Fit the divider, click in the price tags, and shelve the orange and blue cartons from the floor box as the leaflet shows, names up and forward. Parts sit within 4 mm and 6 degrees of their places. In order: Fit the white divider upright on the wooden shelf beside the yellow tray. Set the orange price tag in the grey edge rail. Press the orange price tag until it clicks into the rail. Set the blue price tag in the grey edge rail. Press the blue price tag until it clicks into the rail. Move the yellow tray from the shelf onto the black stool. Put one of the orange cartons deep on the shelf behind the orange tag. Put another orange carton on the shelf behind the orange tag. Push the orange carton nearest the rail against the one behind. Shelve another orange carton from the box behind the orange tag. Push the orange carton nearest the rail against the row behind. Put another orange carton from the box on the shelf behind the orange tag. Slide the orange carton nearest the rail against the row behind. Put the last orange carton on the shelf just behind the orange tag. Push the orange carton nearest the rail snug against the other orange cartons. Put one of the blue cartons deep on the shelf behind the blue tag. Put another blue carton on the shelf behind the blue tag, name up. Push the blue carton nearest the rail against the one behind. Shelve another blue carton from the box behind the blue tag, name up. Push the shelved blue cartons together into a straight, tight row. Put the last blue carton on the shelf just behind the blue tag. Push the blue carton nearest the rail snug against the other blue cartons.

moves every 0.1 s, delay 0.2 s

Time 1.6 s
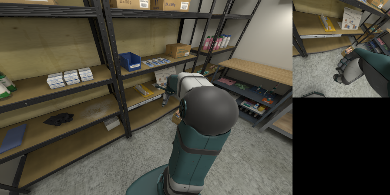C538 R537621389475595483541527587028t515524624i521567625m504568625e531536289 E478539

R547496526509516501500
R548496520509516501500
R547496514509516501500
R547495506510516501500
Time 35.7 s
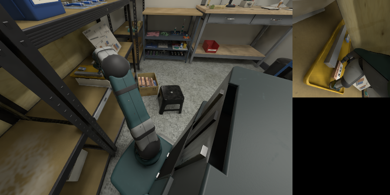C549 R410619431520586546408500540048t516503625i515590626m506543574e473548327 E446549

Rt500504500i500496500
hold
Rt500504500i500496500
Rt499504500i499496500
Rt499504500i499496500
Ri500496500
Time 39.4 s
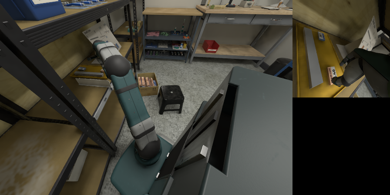C549 R409608435492599508453489588030t515515624i515577625m506543574e474550331 E446549

R501498501494513510500
R502498501493513510500
R502499501493514510500
R502499501494514510500
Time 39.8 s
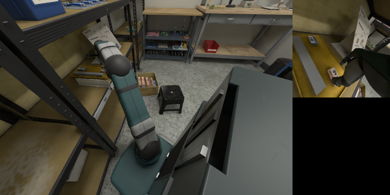C549 R409608435477597501476494597031t515515624i515578625m506543574e475550331 E446549

R502499501494513509500
R502499501495511508500
R501499500497506504500
R501500500499502501500
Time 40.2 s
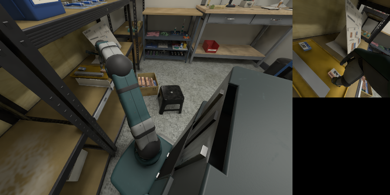C549 R409607435465594498493499600031t515515624i515578625m506543574e475549330 E446549

hold
hold
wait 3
R500509500
R501518500
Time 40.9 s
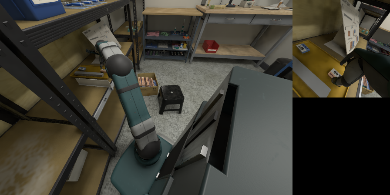C549 R409607435464593498495500600031t515515624i515578625m506543574e476549330 E446549

R501520500
R501517500
R501515500
R500513500
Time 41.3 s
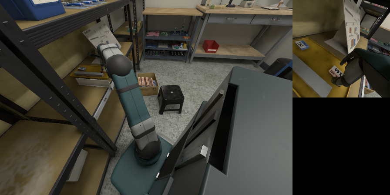C549 R409614435464593498495500600031t515515624i515578625m506543574e475550331 E446549

R500508500
hold
hold
Rt500505500i500495500
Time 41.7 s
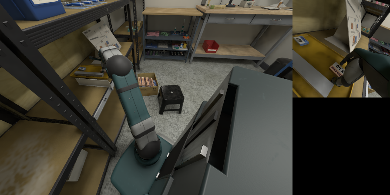C549 R410618435464593498495500600031t515515624i515578625m506543574e475551332 E446549

hold
Rt500505500i500495500
Rt500504500i500495500
Rt500504500i500495500
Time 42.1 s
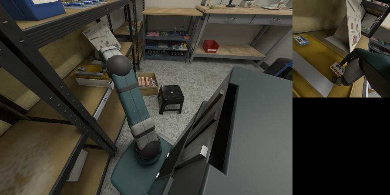C549 R410618435464593498495500600024t515519624i515574625m506543574e475551332 E446549

Ri500495500
Rt500504500i500495500
Rt500502499i500497499m500500499
Rt500503499i500497499m500500497
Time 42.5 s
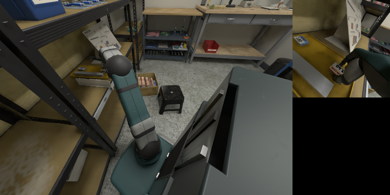C549 R410618435464593498495500600020t515522625i515570626m506543574e475551332 E446549

R501501501500502502500t500505499i500495499
R502502503500505505500m500500497
R503502504500507507500m500500497
R503502504500508508500
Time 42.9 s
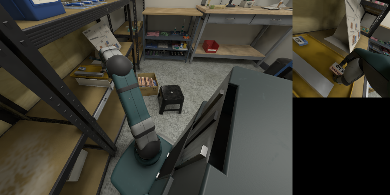C549 R410618436461592499498500600019t515522624i515569625m506544571e475550332 E446549

R503502504500508509500
R503502505500508508500
hold
hold
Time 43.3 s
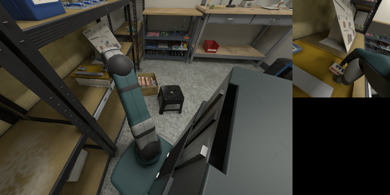C549 R411619438450587505510500599019t515522624i515569625m506544569e476549331 E446549

hold
R501488500t500509499i501493499m500500499
R501476500t500512498i501490498m500500497
R500470500501500501500i502489497
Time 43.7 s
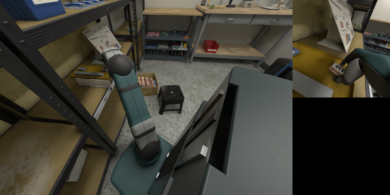C549 R411617438450586505511500599019t515523624i515569625m506544569e477549330 E446549

R499474500t501511498i502488497m500500497
R499483500500500500500m500500497
R500494500
R500500500
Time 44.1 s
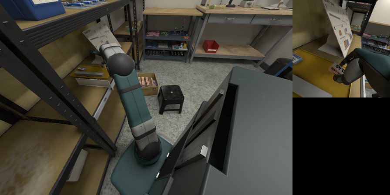C549 R411606438449586506511500599018t515523624i516568625m506544565e478547329 E446549

Rm500501499
B499500499
B492500499
B478500500
B462500500
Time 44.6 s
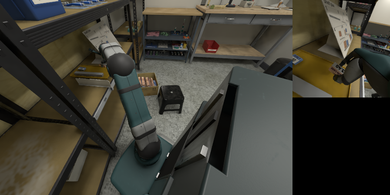C549 R411607438450586506511500599018t515523624i516568625m506544563e478547328 E446549

B450500500
B444500499
B444500499
B448500499
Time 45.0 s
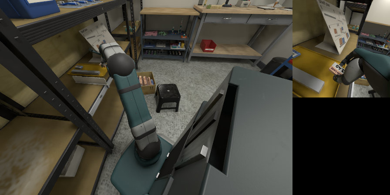C549 R411607438449586506511500599018t515523624i516568625m506545563e480547327 E446549

Rt503511498i501489498 B457500500
B470500500
B485500500
hold
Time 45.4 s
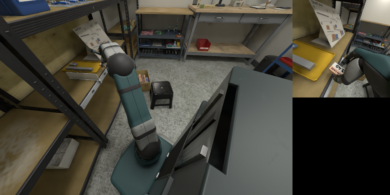C549 R411606438449586506511500599018t515523624i516569626m506545563e478547328 E446549

hold
hold
hold
R503498490498504504500
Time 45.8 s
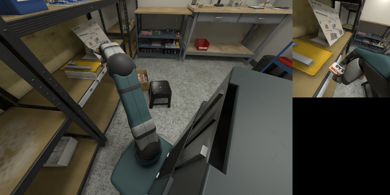C549 R411607438449586506511500599018t516523624i515569626m506545563e478547329 E446549

R506496479497508509500
R508494472496511512500
R508495471495511513500
R507495471495511513500
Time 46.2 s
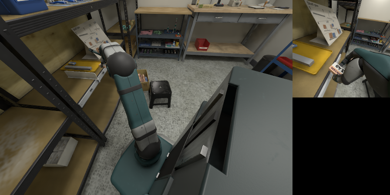C549 R412605432443582508519504598018t516523624i515569626m506545563e481542322 E446549

R507495470495511513500
R508495470494511513500
R508495470494511513500t500511498i501489497
R507496470494511514500
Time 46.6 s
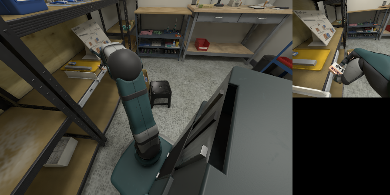C549 R415603419429569513533516593018t516523624i515569626m506545563e487536310 E446549

R507496470494510514500
R506497470494510513500
R505498472493509513500
R504500474493509514500
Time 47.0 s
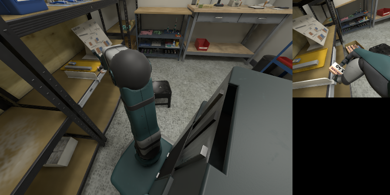C549 R418600405418553521543534584018t515523624i515568625m506545563e493533298 E446549

R503503476493509514500
R501506478493509514500
R500508480493509514500
R498511482493508514500
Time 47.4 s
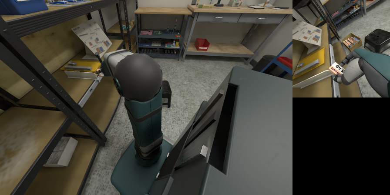C549 R420601395412537528545551573018t515523624i515568625m506545563e497531290 E446549

R497513484492508514500
R496516487492508514500
R494517488492508514500
R493520490492507514500
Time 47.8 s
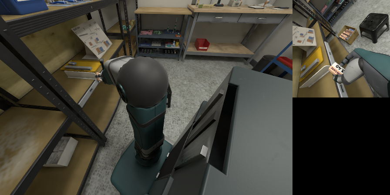C549 R419605389410523536542566563018t515523624i515568625m506545563e498531288 E446549

R493521491492507514500
R492522492491507514500
R492522493491507514500
R492522493491507514500
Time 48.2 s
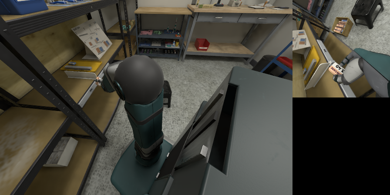C549 R416613386411509544533580550018t515523624i515568625m506545563e494532292 E446549

R492522492490507514500
R492522492490507514500
R492521492491506513500
R492519493491506512500
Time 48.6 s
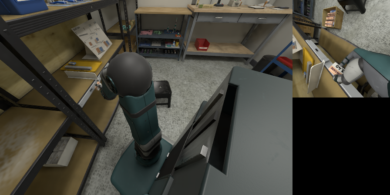C549 R413622383416497554519592534018t515523624i515568625m506545563e488533298 E446549

R493516494492505510500
R496509497495503506500
R499503499
hold
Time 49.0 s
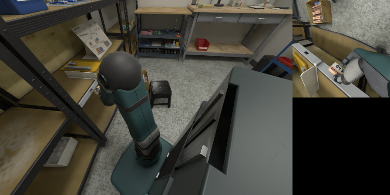C549 R410629381421491561506597522018t515523624i515568625m506545563e483535302 E446549

hold
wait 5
R499500500
hold
hold
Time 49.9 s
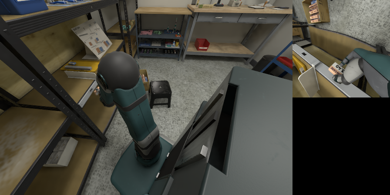C549 R410629381422491561505598521018t515523624i515568625m506545563e483535303 E446549

hold
R492500501501498499500
R483500503502496498500
R480500504502496497500
R481500503502496498500
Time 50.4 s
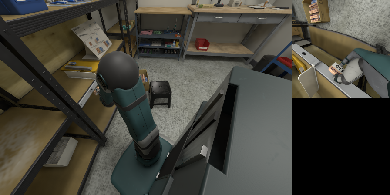C549 R406629381420491559506597523018t515523624i515568625m506545563e481536304 E446549

R485500502502497499500
R490500501501498499500
R493499500
R492500501500499500500
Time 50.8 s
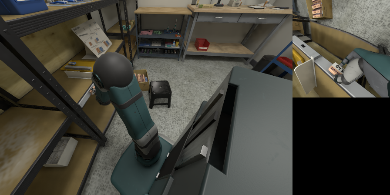C549 R400629382417492555507596525018t516523624i515568625m506545563e478537306 E446549

R493500501
hold
hold
Rt497512498
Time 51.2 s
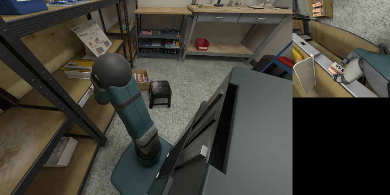C549 R399629382417492555507596525018t518523624i515568625m506545563e478537306 E446549

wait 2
Rt498506499i500495499
Rt500500499i500499500
Rt500498500i500502500
R498500501t499496500i500504500
Rt498493500i500508500m500499503
Rt497493500i500509500m500500506
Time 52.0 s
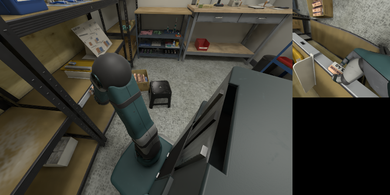C549 R398629382417492554507596525020t519521624i515569625m506545563e477537306 E446549

Rt497495500i500506500m500498507
Rt498499500i500502500m500500506
Rt499501500m500500505
Rt500502500
